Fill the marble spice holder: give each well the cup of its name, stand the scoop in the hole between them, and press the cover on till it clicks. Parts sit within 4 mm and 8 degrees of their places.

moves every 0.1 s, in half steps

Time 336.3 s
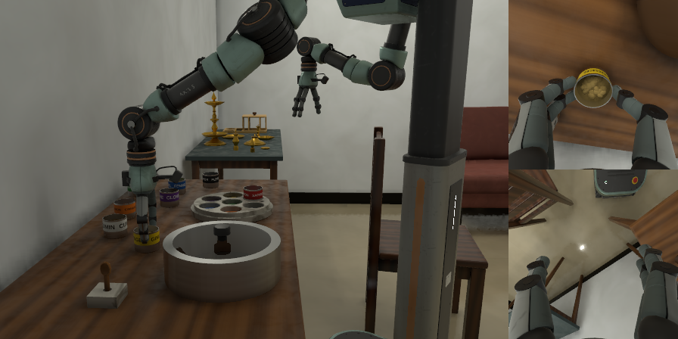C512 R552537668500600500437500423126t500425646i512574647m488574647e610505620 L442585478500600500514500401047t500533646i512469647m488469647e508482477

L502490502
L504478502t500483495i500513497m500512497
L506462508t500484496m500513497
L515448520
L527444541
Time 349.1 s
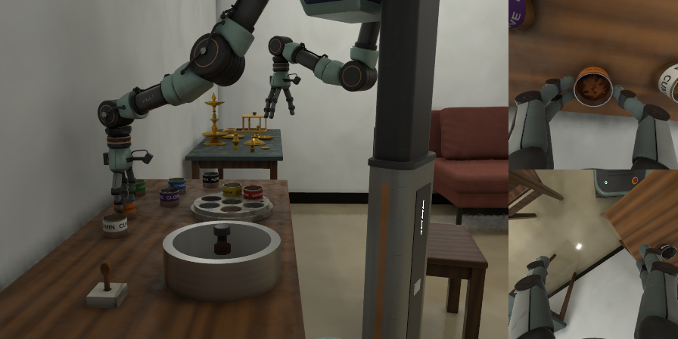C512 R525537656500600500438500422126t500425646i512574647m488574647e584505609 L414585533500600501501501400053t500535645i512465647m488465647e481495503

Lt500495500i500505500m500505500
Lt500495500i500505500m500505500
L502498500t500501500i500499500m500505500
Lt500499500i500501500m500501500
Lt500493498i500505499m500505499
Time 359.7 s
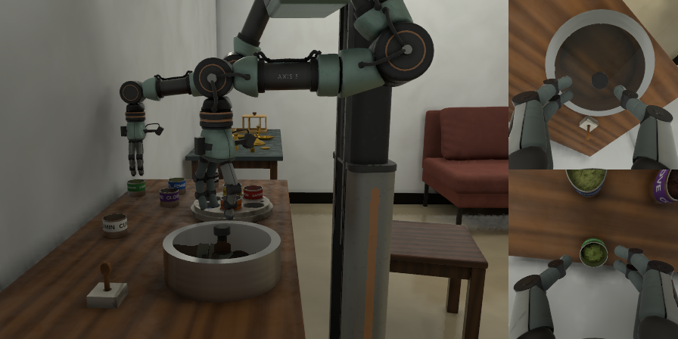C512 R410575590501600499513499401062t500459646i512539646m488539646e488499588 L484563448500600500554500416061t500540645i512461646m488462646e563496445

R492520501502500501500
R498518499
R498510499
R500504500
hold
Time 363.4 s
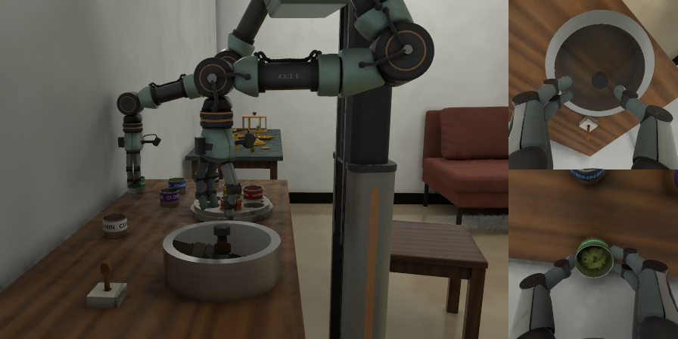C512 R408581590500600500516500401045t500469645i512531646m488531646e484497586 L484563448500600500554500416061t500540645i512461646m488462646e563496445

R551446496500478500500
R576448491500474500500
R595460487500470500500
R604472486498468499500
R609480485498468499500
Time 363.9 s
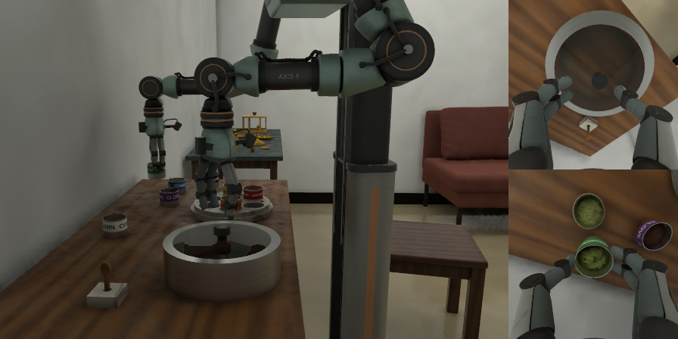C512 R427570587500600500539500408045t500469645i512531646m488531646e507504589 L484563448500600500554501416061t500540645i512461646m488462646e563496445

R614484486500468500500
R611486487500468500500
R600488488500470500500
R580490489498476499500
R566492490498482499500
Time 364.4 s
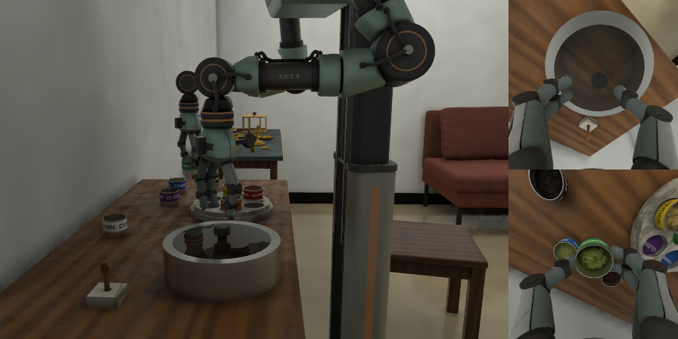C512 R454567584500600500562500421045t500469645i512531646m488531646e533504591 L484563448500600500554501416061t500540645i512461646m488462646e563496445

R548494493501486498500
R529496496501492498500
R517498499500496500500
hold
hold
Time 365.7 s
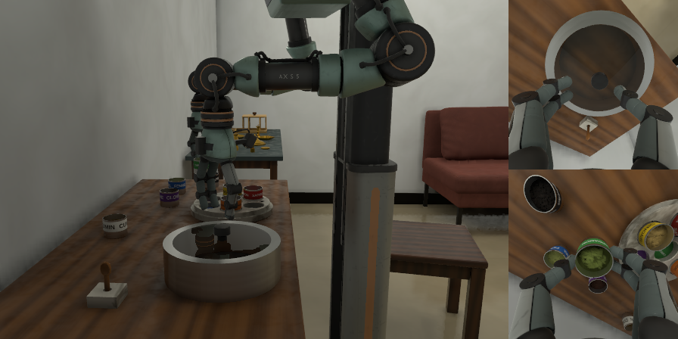C512 R461566583500600500567500426045t500469645i512531646m488531646e540502591 L484563448500600500554501416061t500540645i512461646m488462646e563496445

B493512500
B486526500
B480539500
B475549500
B472553501
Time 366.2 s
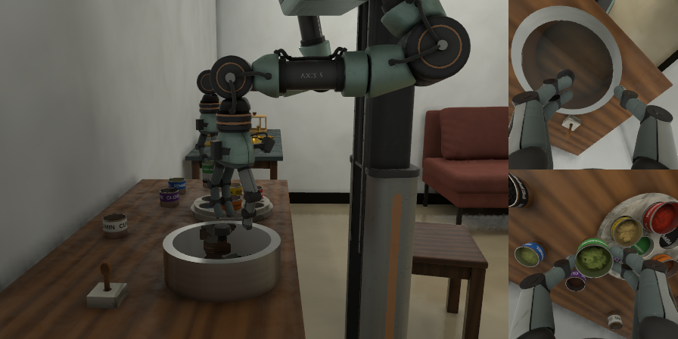C512 R471566566500600500567500426045t500469645i512531646m488531646e549502576 L494563431500600500554500416061t500540645i512461646m488462646e572495430

R504496493 B472553501
B475548500
B479540500
B484529500
B492515500
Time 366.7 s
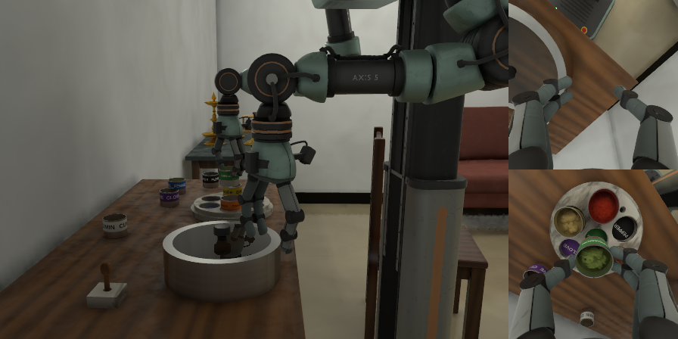C512 R484566544500600500567501426045t500469645i512531646m488531646e562502554 L507563410499600501554501416061t500540645i512461646m488462646e585496408

R496502507
hold
hold
hold
hold
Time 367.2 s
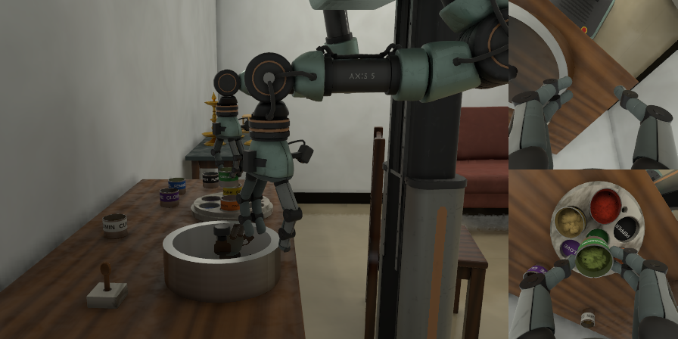C512 R483567546500600500567500426045t500469645i512531646m488531646e562502553 L506563411500600500554500416061t500540645i512461646m488462646e586496407

hold
hold
hold
hold
R500500503500496500500
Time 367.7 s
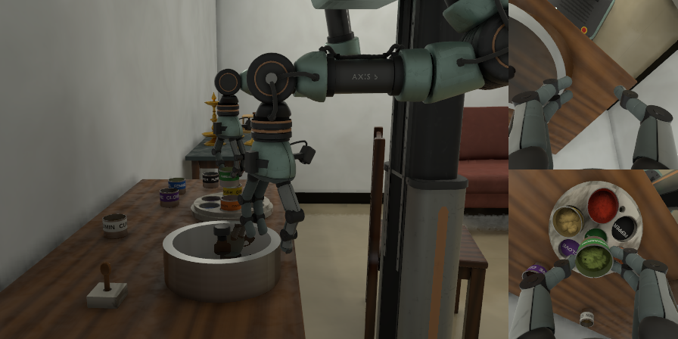C512 R483566545500600500568500426045t500469645i512531646m488531646e562502553 L507563410500600500554501416061t500540645i512461646m488462646e586496407

R500500500500490500500
R501500498500482500500
R503502497500476500500
R503518497500482500500
R505532497
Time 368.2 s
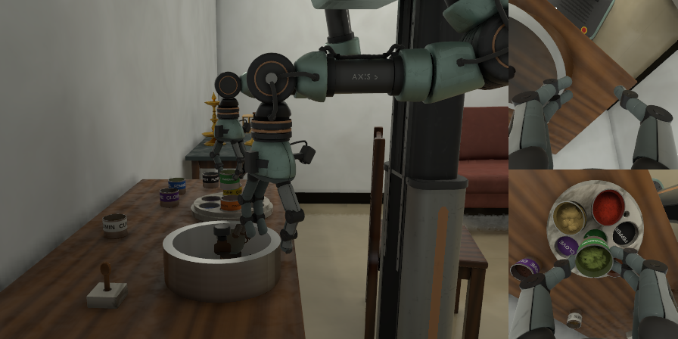C512 R484569544500600500578500437045t500469645i512531646m488531646e562502552 L507563410500600500554501416061t500540645i512461646m488462646e586496407

R503528497
R503516500
R500506500
hold
hold
hold
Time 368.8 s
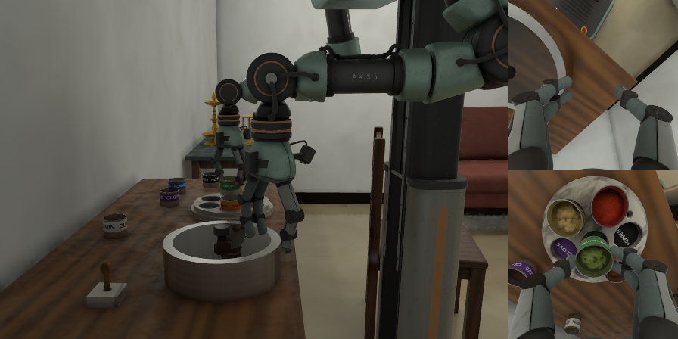C512 R484573544500600500578500437045t500469645i512531646m488531646e562503550 L507563410500600500554501416061t500540645i512461646m488462646e586496407

R507518501
R510534501499498502500
R510534501499488502500
R504522501500478500500
R500516500500478500500
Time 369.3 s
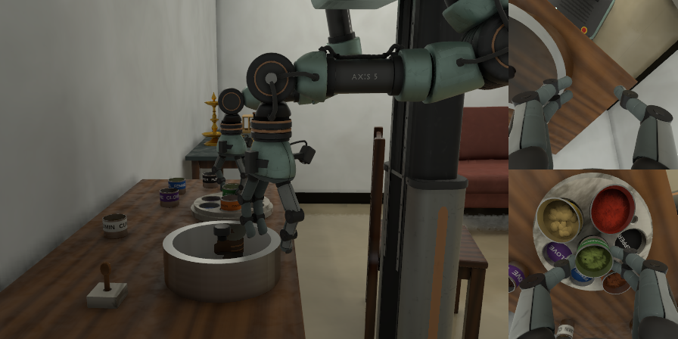C512 R485579544500600499582500443045t500469645i512531646m488531646e563503550 L507563410500600500554501416061t500540645i512461646m488462646e586496407

R500514500500484500500
R500512500500490500500
R500508500
R500504500
hold
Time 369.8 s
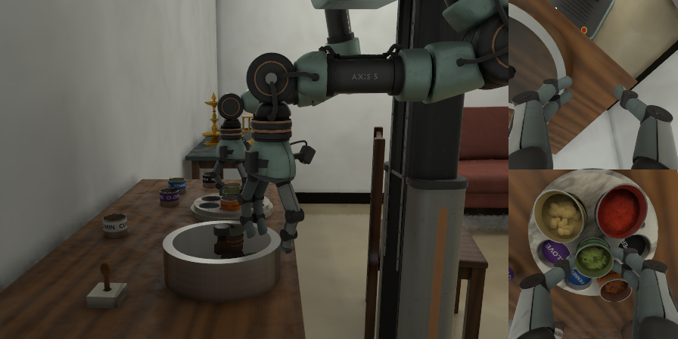C512 R485582544500600499587500450045t500469645i512531646m488531646e562503549 L507563410500600500554501416061t500540645i512461646m488462646e586496407

hold
Rt500508499i500494499m500494499
R503498500t500501500i500499500m500500501
Rt500498500i500502500m500502500
Rt500497500i500503500m500503500
R500500500t500497500i500504500m500504500
R500498500t500494500i500506500m500506500
R500486500
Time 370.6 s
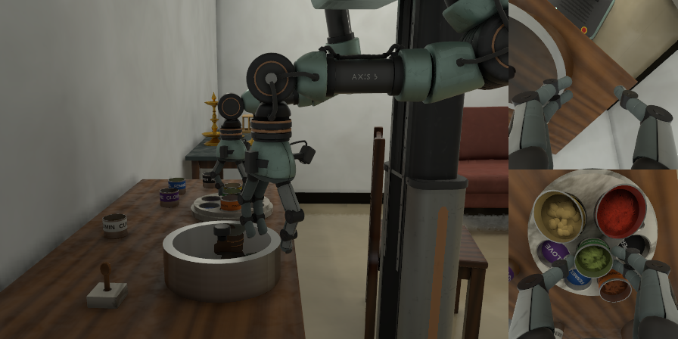C512 R485582544500600500587500450054t500464646i512535647m488535647e562503549 L507563410500600500554501416061t500540645i512461646m488462646e586496407

R500472500500502500500
R495458503500508500500
R486452507500516500500
R466462513500526500500
R445478521500532500500
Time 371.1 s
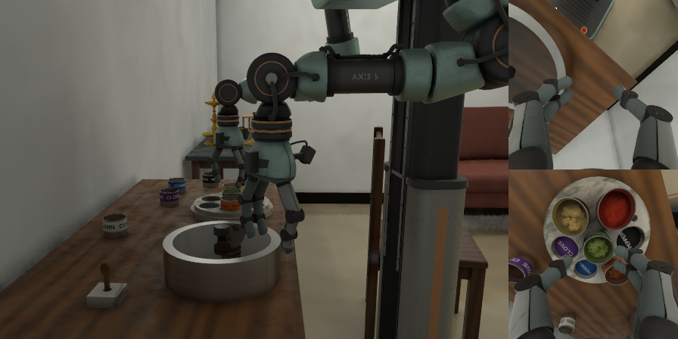C512 R482572546500600500581500441061t500460646i512538646m488538647e560503552 L507563410500600500554501416061t500540645i512461646m488462646e586496407

R431492525500534500500
R426498529500536500500
R424502527500536500500
R426500529500536500500
R427500527500536500500
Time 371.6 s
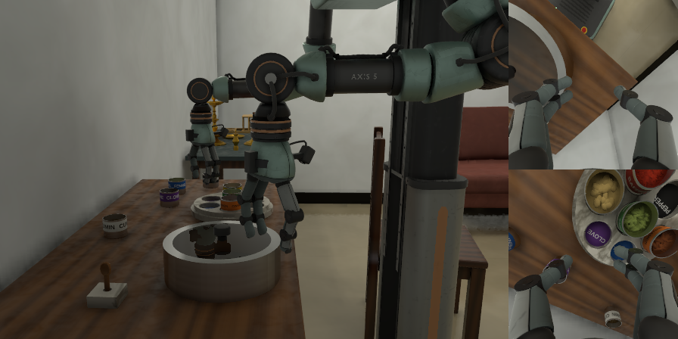C512 R463572553500600499558500419061t500460646i512538646m488538647e542504557 L506563410500600500554501416061t500540645i512461646m488462646e586496407

R426500529500536500500
R426500529502538501500
R427500527502536501500
R439508522500528500500
R454514516500520500500
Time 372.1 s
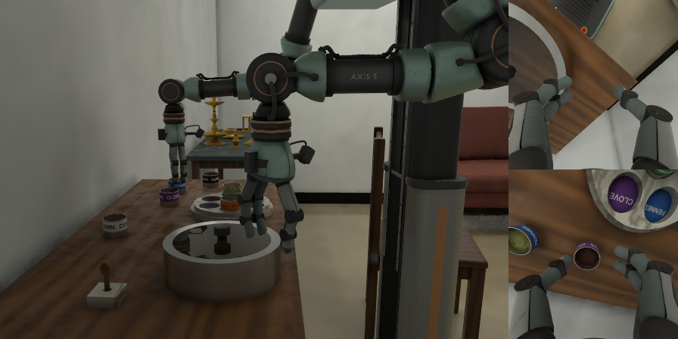C512 R444573560500600500530500405061t500460646i512538646m488538647e522501558 L506563410500600500554500416061t500540645i512461646m488462646e586496407

R472520511
R488522505
R496518502
R500512500
hold
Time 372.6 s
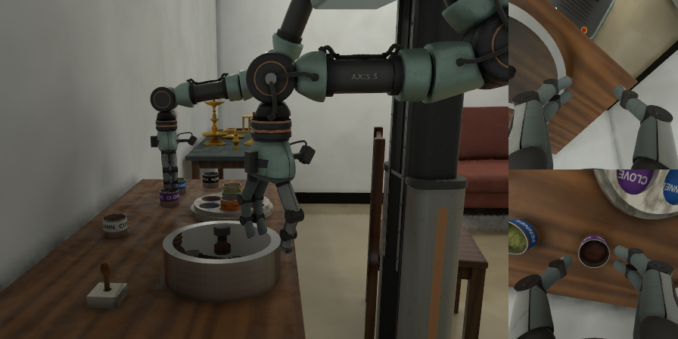C512 R439578561500600500526500403061t500460646i512538646m488538647e516500556 L507563410500600500554501416061t500540645i512461646m488462646e586496407

hold
hold
hold
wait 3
R501516498
R497534497
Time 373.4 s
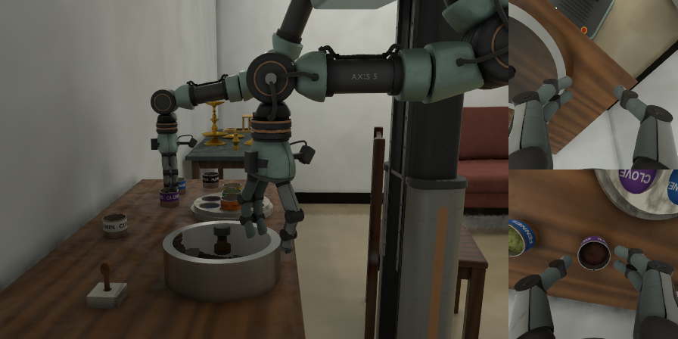C512 R440581561500600500526500403061t500460646i512538646m488538647e516500556 L507563410500600500554501416061t500540645i512461646m488462646e586496407

R497534497
R498520499
hold
hold
hold
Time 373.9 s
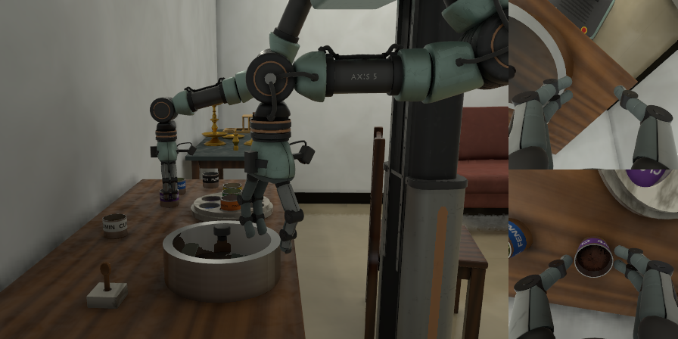C512 R439585561500600500526500403061t500460646i512538646m488538647e513499555 L507563410500600500554501416061t500540645i512461646m488462646e586496407

hold
Rt500504500i500496500m500496500
Rt500505500i500495500m500495500
Rt500505500m500495500
Rt500505500i500495500m500495500
Rt500505500i500495500m500495500
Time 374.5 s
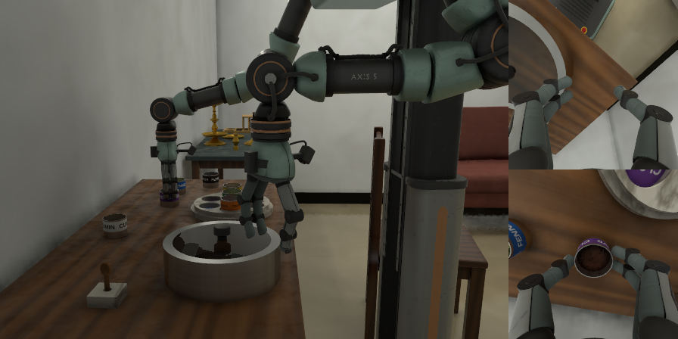C512 R439585561500600500526500403050t500466646i512533647m488533647e513499555 L506563410500600500554501416061t500540645i512461646m488462646e586496407

Rt500505500i500495500m500495500
Rt500501500i500499500m500499500
Rt500506498i500496499m500496499
Rt500513497i500492498m500491498
Rt500517495i500488497m500488497
Rt500516496
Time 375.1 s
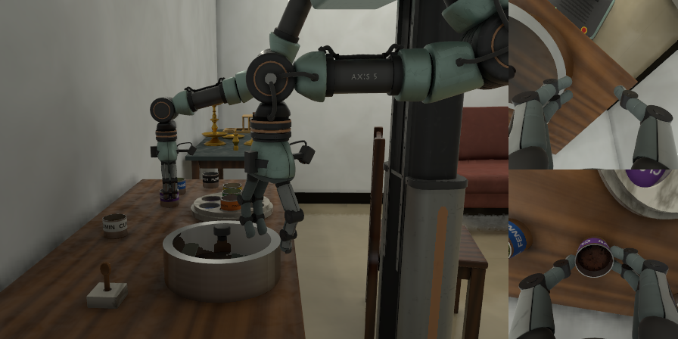C512 R439585561500600500526500403046t500468645i512531646m488531647e513499555 L507563410500600500554500416061t500540645i512461646m488462646e586496407

R501488498t500516496i500487497m500487497
R504476498500502500500
R513462498500506500500
R526452494500508500500
R544450488500508500500
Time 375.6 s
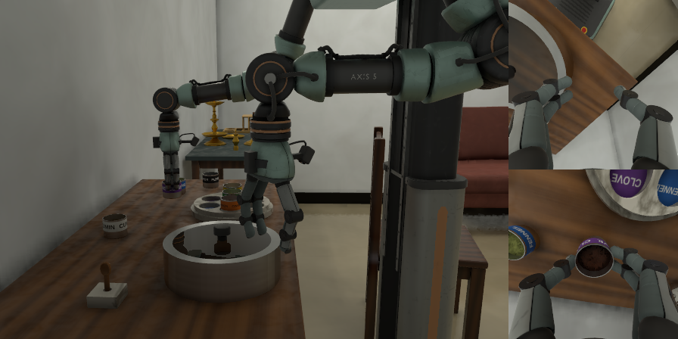C512 R442577560500600500522500402046t500468645i512531646m488531646e518501556 L506563410500600500554500416061t500540645i512461646m488462646e586496407

R563456485500508500500
R577464481500510500500
R583468476500512500500
R582474475500510500500
R578480477500510500500
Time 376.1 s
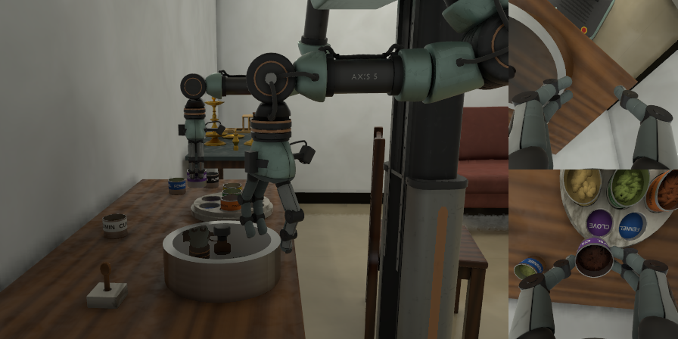C512 R462569554499600500513500401046t500468645i512531646m488531646e539504559 L507563410500600500554500416061t500540645i512461646m488462646e586496407

R561492484
R542504488
R524516494500502497500
R511520496
R506516500
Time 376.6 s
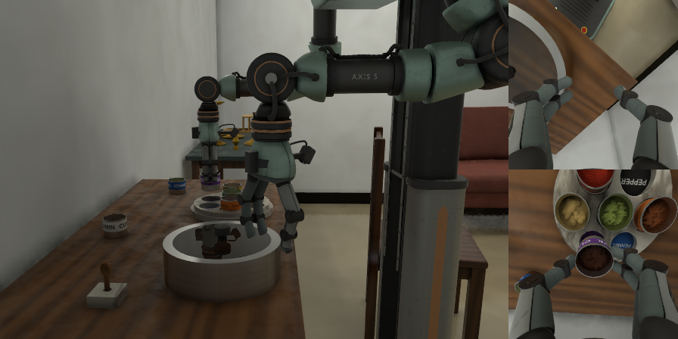C512 R470571552500600500510500401046t500468645i512531646m488531646e548504557 L507563410500600500554501416061t500540645i512461646m488462646e586496407

R503510500
hold
R500500500
hold
hold
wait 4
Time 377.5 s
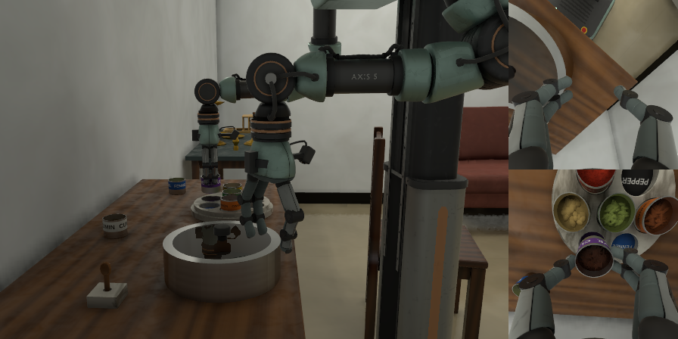C512 R470572552501600500510500401046t500468645i512531646m488531646e548504557 L507563410500600500554501416061t500540645i512461646m488462646e586496407

R502518501499500502500
R502534504499502504500
R503534503499512502500
R503522500500522500500
R501516498500522500500
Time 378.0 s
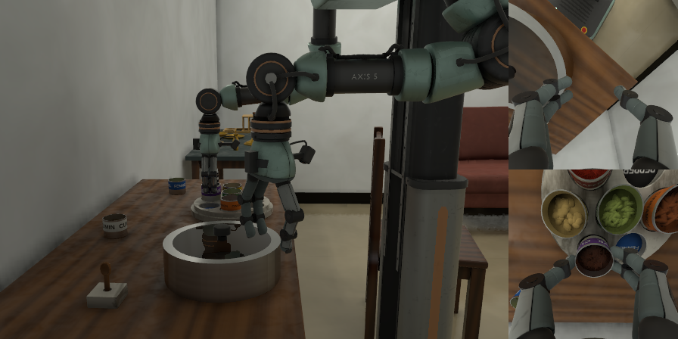C512 R470579553500600500500500400046t500468645i512531646m488531646e548504556 L507563410500600500554501416061t500540645i512461646m488462646e586496407

R503514500500516500500
R502512501500510500500
R500508500
R500504500
hold
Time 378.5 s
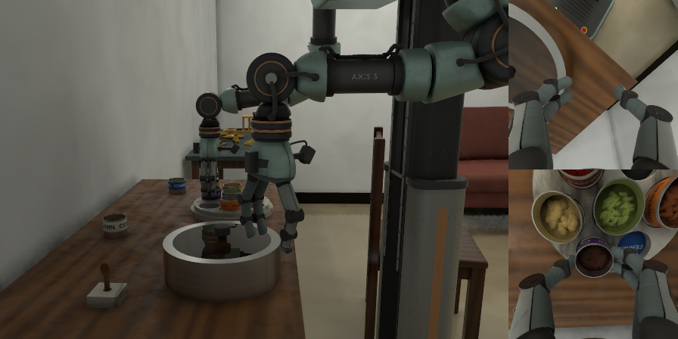C512 R470582553500600500494500400046t500468645i512531646m488531646e547504556 L507563410500600500554501416061t500540645i512461646m488462646e586496407

hold
Rt500508499i500494499m500494499
R501498498t500500499i500499500m500500501
Rt500499500i500502500m500502500
Rt500498500i500503500m500503500
Rt500497500i500504500m500504500
R502496501t500494500i500506500m500506500
R502486501
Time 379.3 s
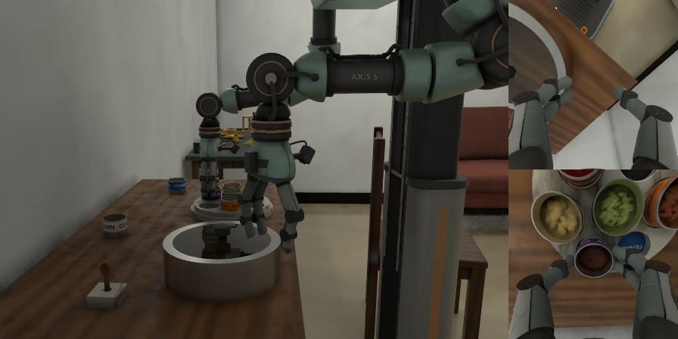C512 R470581553500600500494500400055t500464645i512535646m488535647e548504556 L507563410500600500554501416061t500540645i512461646m488462646e586496407

R500472503
R498458506500504500500m500502500
R491450513500510500500
R476462535500516500500
R459480557500520500500
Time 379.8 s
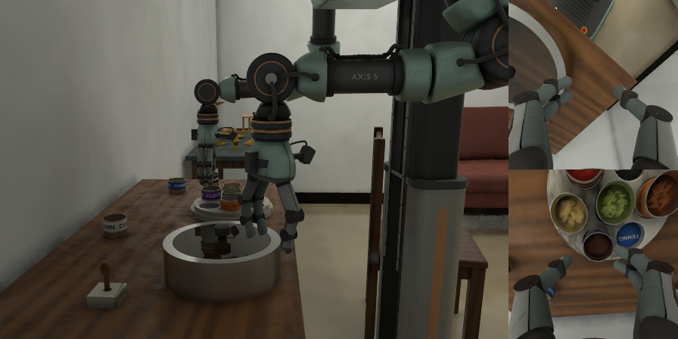C512 R468572556499600500488500401061t500460645i512539646m488539647e547503561 L507563410500600500554501416061t500540645i512461646m488462646e586496407

R444494578500524500500
R436500587500526500500
R433500590500528500500
R433500590500528500500
R435500589500528500500
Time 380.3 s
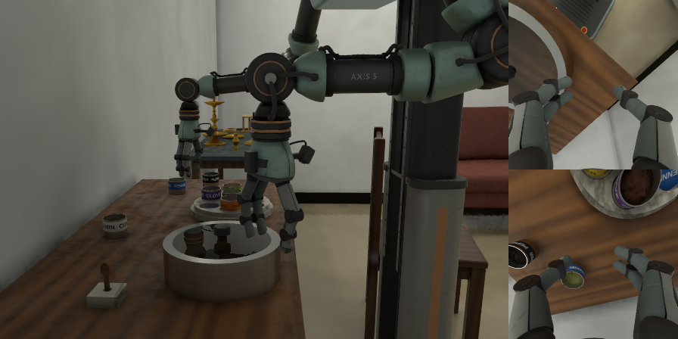C512 R452572578500600500465500406062t500460645i512539646m488539647e530498573 L506563410500600500554500416061t500540645i512461646m488462646e586496407

R437502586500528500500
R452506569502520501500
R467512548502512501500
R481520528502506501500
R491522513
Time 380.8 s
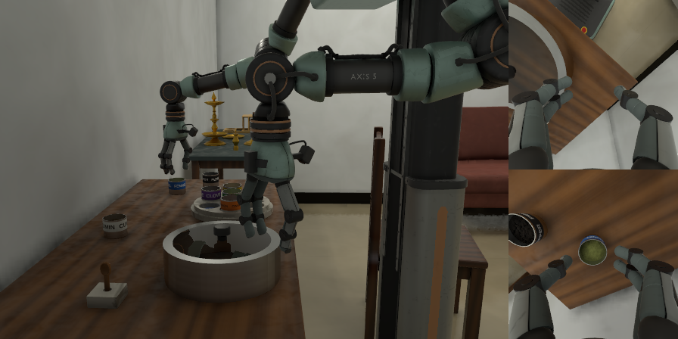C512 R440575594500600499451499413062t500460645i512539646m488539647e513492575 L506563410500600500554500416061t500540645i512461646m488462646e586496407

R499520504
R500512500
hold
hold
hold
hold
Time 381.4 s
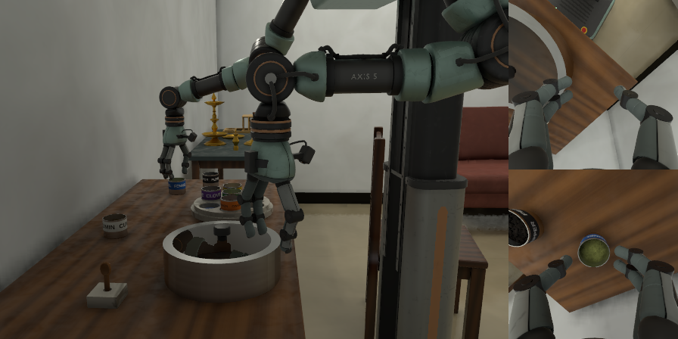C512 R439578595500600500451500413062t500460645i512539646m488539647e510491573 L507563410500600500554500416061t500540645i512461646m488462646e586496407

hold
R504498498
hold
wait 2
R500516500
R498532499
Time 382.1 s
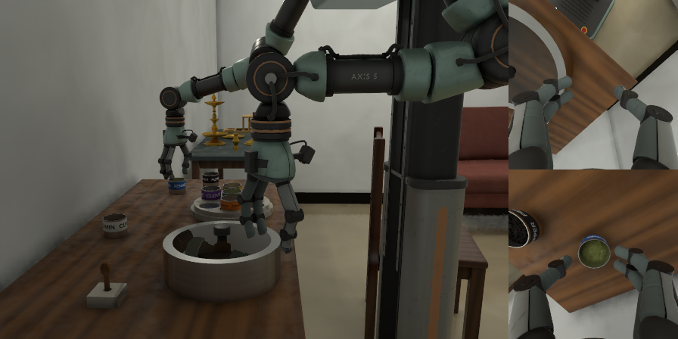C512 R439580595500600500451500413062t500460645i512539646m488539647e510491573 L507563410500600500554500416061t500540645i512461646m488462646e586496407

R500532497501500498500
R501520498
R501508498
hold
hold
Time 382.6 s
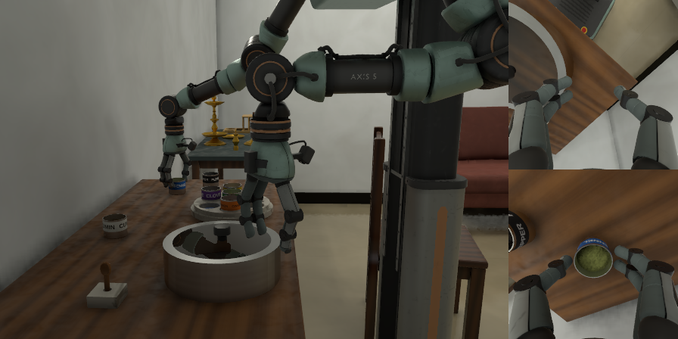C512 R439585595500600500451500413062t500460645i512539646m488539647e505490570 L506563410500600500554500416061t500540645i512461646m488462646e586496407

hold
Rt500504500i500496500m500496500
Rt500505500i500495500m500495500
Rm500495500
Rt500505500i500495500m500495500
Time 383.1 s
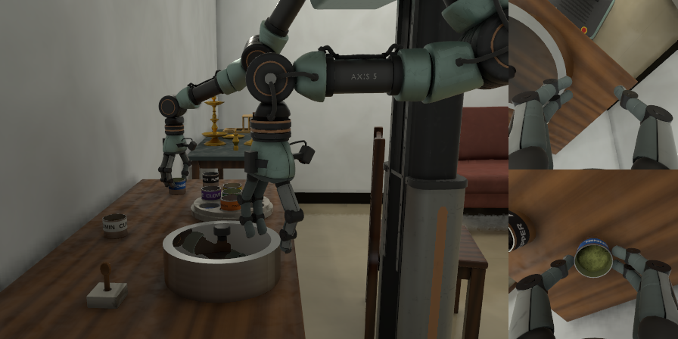C512 R439585595500600500451501413053t500464645i512534646m488534647e505490570 L506563410500600500554500416061t500540645i512461646m488462646e586496407

Rt500505500i500495500m500495500
Rt500505500i500495500m500495500
Rt500499500i500495500m500499500
Rt500503500i500498500m500497500
Rt500510498i500494499m500493498
Rt500516496i500491498m500489497
R503496500t500517496i500489498m500488497
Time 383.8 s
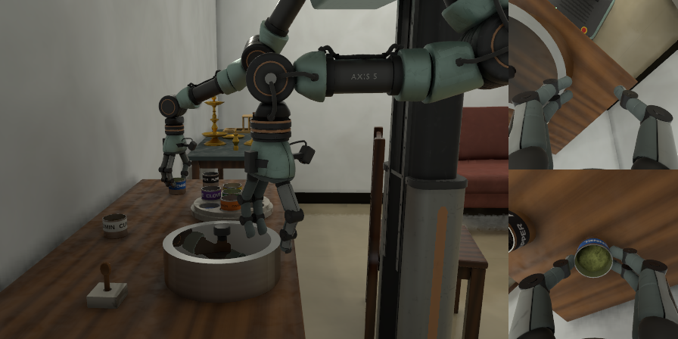C512 R439585595500600500451500413046t500468645i512531646m488531646e505490570 L507563410500600500554500416061t500540645i512461646m488462646e586496407

R503486500i500488497m500487497
R504472495499502502500
R509456484
R517446470500504500500
R531448448500504500500
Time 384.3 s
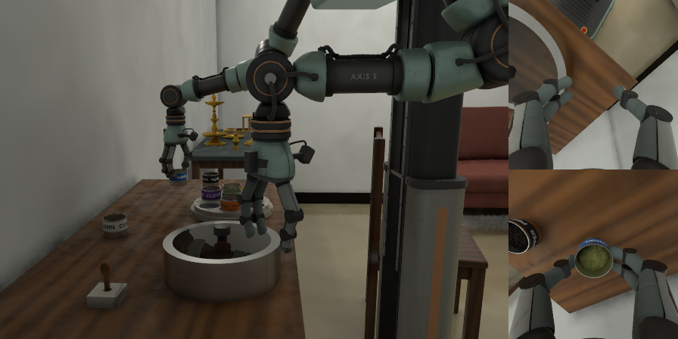C512 R441576590500600500449500414045t500468645i512530646m488531646e514493573 L507563410500600500554500416061t500540645i512461646m488462646e586496407

R541454427500506500500
R547464411500506500500
R549472405500506500500
R552478402
R553478401498506499500
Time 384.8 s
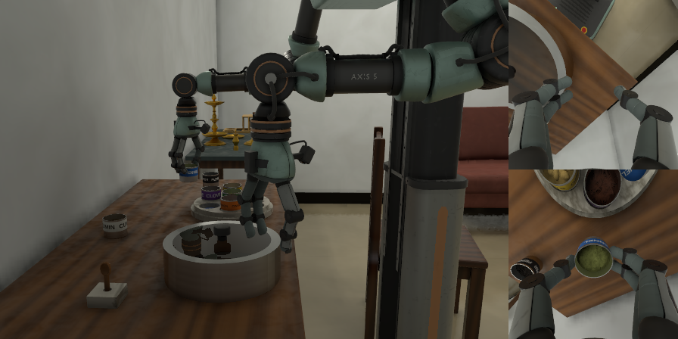C512 R454568567500600501445500417045t500468645i512530646m488531646e531500568 L507563410500600500554500416061t500540645i512461646m488462646e586496407

R552484402498506499500
R550490404499506502500
R553494401499506502500
R553496404
R542504423498504499500
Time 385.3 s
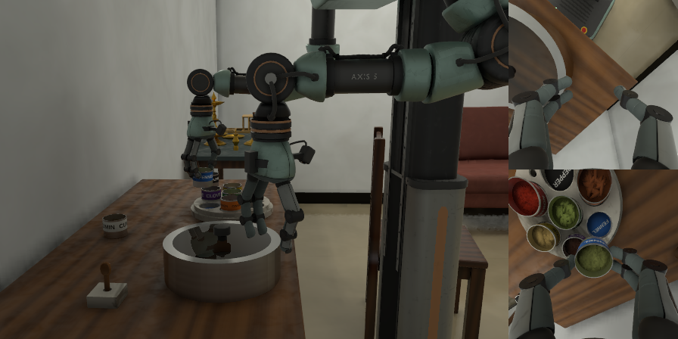C512 R467566542499600500441499419045t500468645i512530646m488531646e546505549 L507563410500600500554500416061t500540645i512461646m488462646e586496407

R528512445
R517520467
R510524482
R505520494500500500500
R503514500
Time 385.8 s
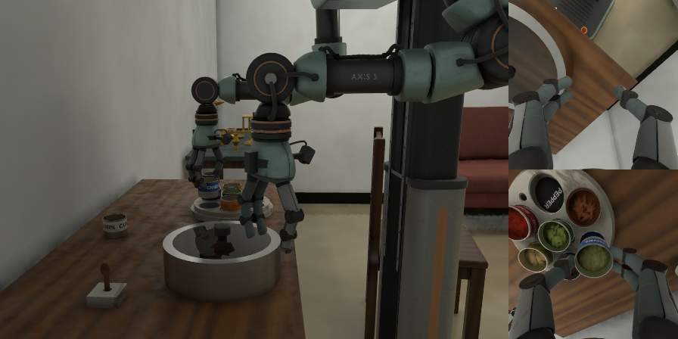C512 R470572535500600500440500420045t500468645i512530646m488531646e549506540 L507563410500600500554501416061t500540645i512461646m488462646e586496407

hold
hold
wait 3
R500500503
hold
hold
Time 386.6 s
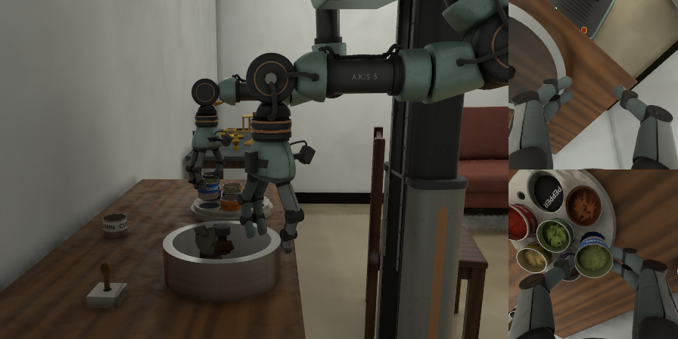C512 R470572536500600500440500420045t500468645i512530646m488531646e549506540 L507563410500600500554501416061t500540645i512461646m488462646e586496407

hold
R503518500
R506534500500498497500
R506534500500488497500
R500522500500478500500
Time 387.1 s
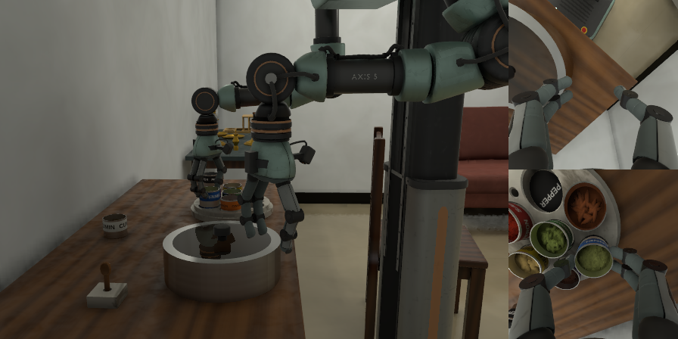C512 R471578536501600500444500417045t500468645i512530646m488531646e548506540 L507563410500600500554501416061t500540645i512461646m488462646e586496407

R500516500500478500500
R502514501500484500500
R502512501500490500500
R500508500
hold
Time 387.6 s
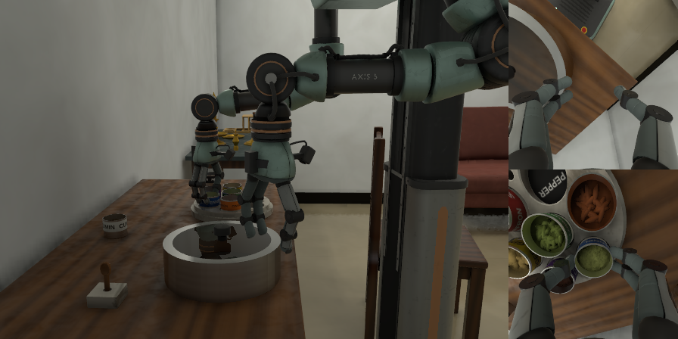C512 R470582536501600500454501411045t500468645i512530646m488531646e547506540 L507563410500600500554501416061t500540645i512461646m488462646e586496407

R503500500
R503500500
hold
Rt500512497i500491498m500491498
Rt500504500i500497500m500497500
R502498501t500499500i500501500m500501500
Rt500498500i500502500m500502500
Rt500497500i500503500m500503500
Rt500496500i500504500m500504500
R502496501t500494500i500507500m500506500
R501486498
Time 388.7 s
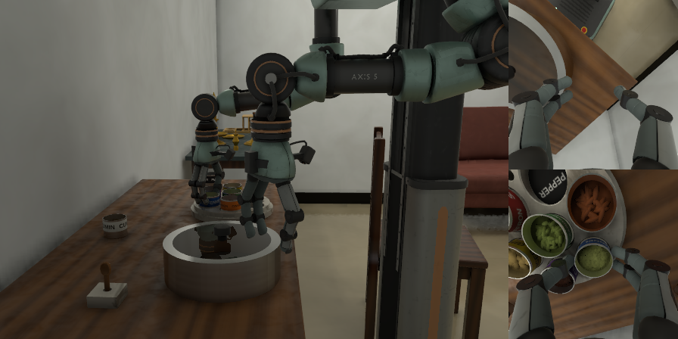C512 R471581536501600500454500411056t500463645i512535646m488536647e547506540 L507563410500600500554501416061t500540645i512461646m488462646e586496407

R502472501t500497500i500504500m500503500
R500458506
R500452516
R497464537500502500500
R496478560
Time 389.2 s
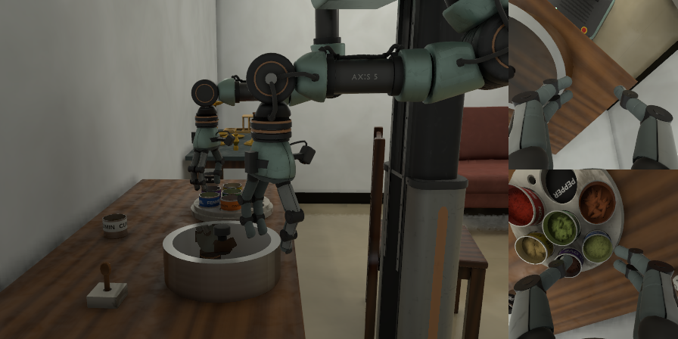C512 R470572539501600500453501412061t500460645i512539646m488539647e548506544 L507563410500600501554501416061t500540645i512461646m488462646e586496407

R495492583
R495498598499502502500
R493500607
R493500604
R494500605502502501500
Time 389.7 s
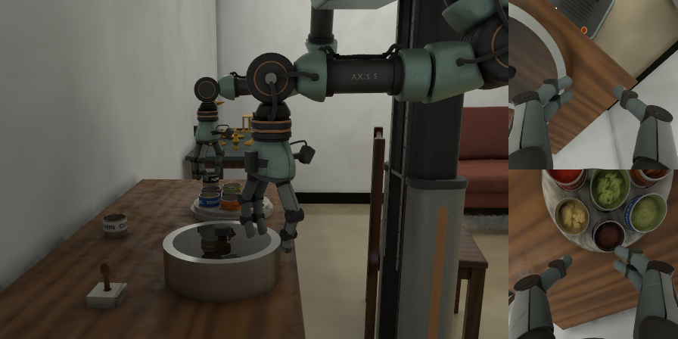C512 R468572564501600499452500412061t500460645i512539646m488539647e546500569 L507563410500600500554501416061t500540645i512461646m488462646e586496407

R494500603
R494500603
R493500604500502500500
R494500603
R493500604
